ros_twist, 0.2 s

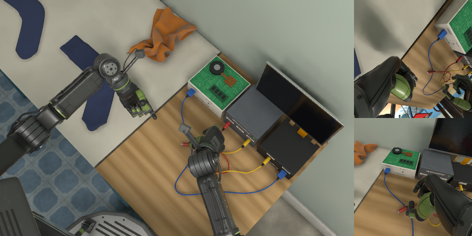R 531 -143 81, 9 46 -88, 92 -38 -11, 14, tips 17 26 107, 17 67 108, 6 44 75, -10 40 66, -22 39 59. L 519 16 90, -37 -89 -25, -29 -15 95, 0, tips 21 -44 80, 17 -48 125, 6 -44 74, -10 -40 66, -22 -39 59. Base. Camera 144 -269 1294, 32 17 -93, 48 -88 0

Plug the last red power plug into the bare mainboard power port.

right_twist: {linear: {x: -0.024, y: 0.024, z: 0.000}, angular: {x: -0.12, y: -0.08, z: 0.71}}
right_gripper: {position: 0.014}
right_thumb: {thumb_x: 0.000, thumb_y: 0.000, thumb_z: 0.000}
right_index: {index_x: 0.000, index_y: 0.000, index_z: 0.000}
right_middle: {middle_x: 0.000, middle_y: 0.000, middle_z: 0.000}
right_ring: {ring_x: 0.000, ring_y: 0.000, ring_z: 0.000}
right_little: {little_x: 0.000, little_y: 0.000, little_z: 0.000}
left_twist: {linear: {x: 0.000, y: 0.000, z: 0.000}, angular: {x: 0.00, y: 0.00, z: 0.00}}
left_gripper: {position: 0.000}
left_thumb: {thumb_x: 0.000, thumb_y: 0.000, thumb_z: 0.000}
left_index: {index_x: 0.000, index_y: 0.000, index_z: 0.000}
left_middle: {middle_x: 0.000, middle_y: 0.000, middle_z: 0.000}
left_ring: {ring_x: 0.000, ring_y: 0.000, ring_z: 0.000}
left_little: {little_x: 0.000, little_y: 0.000, little_z: 0.000}
cmd_vel: {linear: {x: 0.000, y: 0.000}, angular: {z: 0.00}}
